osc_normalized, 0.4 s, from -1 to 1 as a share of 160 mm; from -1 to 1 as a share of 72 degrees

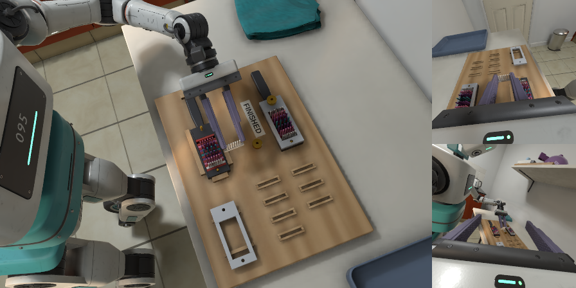R 290 -302 332, 26 96 -7, 93 -24 27, 128. L 477 65 107, 24 -80 -54, -96 -28 -1, 33. Camera 486 -292 849, -6 43 -90, 99 -7 -10

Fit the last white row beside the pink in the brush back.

[0.000, 0.000, 0.000, 0.000, 0.000, 0.000, -1.00, -0.323, 0.306, -0.092, 0.000, 0.000, 0.000, 0.54]
